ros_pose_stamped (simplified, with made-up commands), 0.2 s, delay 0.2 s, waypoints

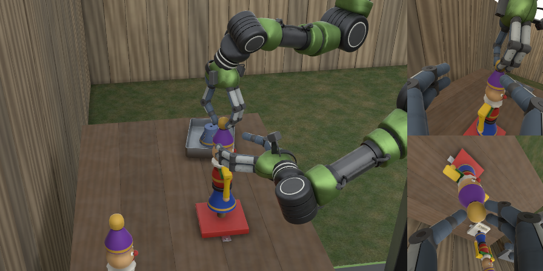R 557 3 325, 1 22 -98, -72 68 15, 27, tips 0 -21 144, 12 23 146, -12 23 146. L 550 120 327, 62 -79 0, -79 -62 0, 75, tips 0 47 145, 12 -46 147, -12 -46 147. Base. Camera 774 1148 991, -12 -84 -52, -99 14 0
right_pose: {position: {x: 0.5575, y: 0.0031, z: 0.3248}, orientation: {x: -0.390, y: 0.914, z: 0.100, w: 0.047}}
right_gripper: {position: 0.0272}
right_thumb: {thumb_x: 0.0000, thumb_y: -0.0214, thumb_z: 0.1440}
right_index: {index_x: 0.0115, index_y: 0.0225, index_z: 0.1464}
right_middle: {middle_x: -0.0115, middle_y: 0.0233, middle_z: 0.1462}
left_pose: {position: {x: 0.5496, y: 0.1204, z: 0.3265}, orientation: {x: 0.636, y: -0.310, z: 0.636, w: 0.308}}
left_gripper: {position: 0.0755}
left_thumb: {thumb_x: 0.0000, thumb_y: 0.0468, thumb_z: 0.1451}
left_index: {index_x: 0.0115, index_y: -0.0458, index_z: 0.1466}
left_middle: {middle_x: -0.0115, middle_y: -0.0457, middle_z: 0.1466}
base: {forward: 0.0000, left: 0.0000, turn_left: 0.000}

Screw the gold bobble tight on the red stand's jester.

right_pose: {position: {x: 0.5580, y: 0.0023, z: 0.3241}, orientation: {x: -0.657, y: 0.745, z: 0.112, w: 0.019}}
right_gripper: {position: 0.0252}
right_thumb: {thumb_x: 0.0000, thumb_y: -0.0204, thumb_z: 0.1450}
right_index: {index_x: 0.0115, index_y: 0.0185, index_z: 0.1463}
right_middle: {middle_x: -0.0115, middle_y: 0.0193, middle_z: 0.1462}
left_pose: {position: {x: 0.5494, y: 0.1205, z: 0.3258}, orientation: {x: 0.636, y: -0.310, z: 0.636, w: 0.308}}
left_gripper: {position: 0.0764}
left_thumb: {thumb_x: 0.0000, thumb_y: 0.0475, thumb_z: 0.1451}
left_index: {index_x: 0.0115, index_y: -0.0464, index_z: 0.1465}
left_middle: {middle_x: -0.0115, middle_y: -0.0460, middle_z: 0.1466}
base: {forward: -0.0003, left: 0.0001, turn_left: 0.000}
